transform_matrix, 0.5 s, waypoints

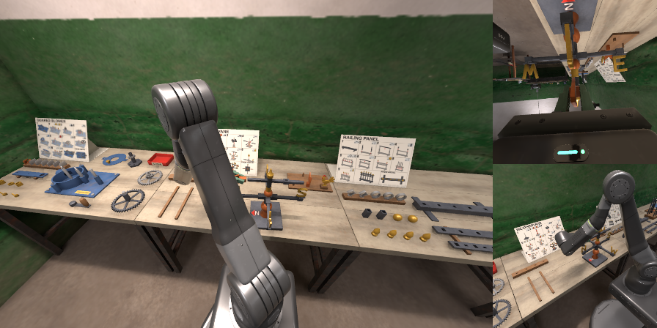R 432 98 253, 6 -92 -40, 100 6 0, 18. Base. Head 7 38. Camera -83 12 736, 79 10 -61, 12 -99 0
matrix: -0.025 0.998 0.058 0.432 0.398 0.063 -0.915 0.098 -0.917 0.001 -0.399 0.253; gripper: 0.018
base: 0.000 0.000 0.000
head: 0.124 0.655

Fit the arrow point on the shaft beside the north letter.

matrix: -0.025 0.998 0.057 0.433 0.398 0.062 -0.915 0.092 -0.917 0.000 -0.398 0.254; gripper: 0.000
head: 0.122 0.656
